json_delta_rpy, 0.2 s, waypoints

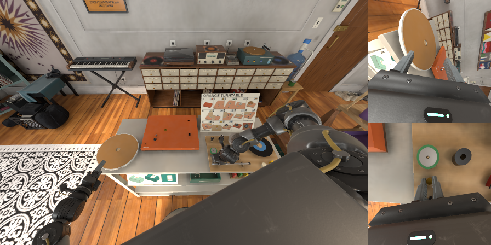R 358 -365 28, 33 -5 -94, -17 -99 0, 15. L 534 276 127, 85 -37 -38, 10 -59 80, 76. Base. Head -24 49. Camera 121 -32 790, 60 -27 -75, -41 -91 0

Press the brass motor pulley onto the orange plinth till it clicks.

{"right": {"position": {"x": 1.8, "y": 1.0, "z": 6.2}, "grip": 0.00}, "left": {"position": {"x": 0.2, "y": 0.2, "z": -0.6}, "rotation": {"roll": 0.2, "pitch": -0.1, "yaw": -0.4}}, "base": {"forward": -0.1, "left": 0.0, "turn_left": 0.1}, "head": {"pan": 0.7, "tilt": 0.0}}
